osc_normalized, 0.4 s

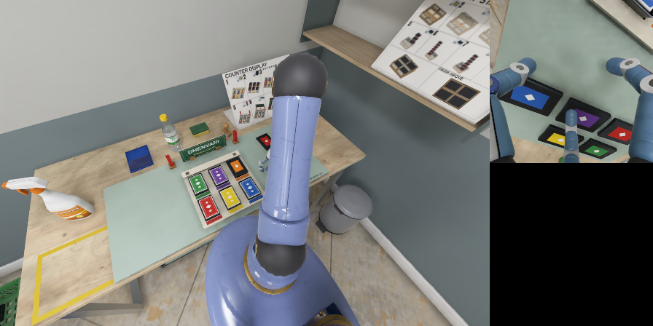R 375 -234 62, 0 0 -100, 100 2 0, 92, tips 0 -54 146, 47 27 146, -47 27 146. Base. Camera 5 116 780, 52 -28 -81, -47 -88 0

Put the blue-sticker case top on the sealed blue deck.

[-0.284, -0.391, -0.002, 0.003, -0.015, 0.001, -0.31, 0.000, 0.000, 0.000, 0.000, 0.000, 0.000, 0.000, 0.000, 0.000, 0.000, 0.000, 0.000]
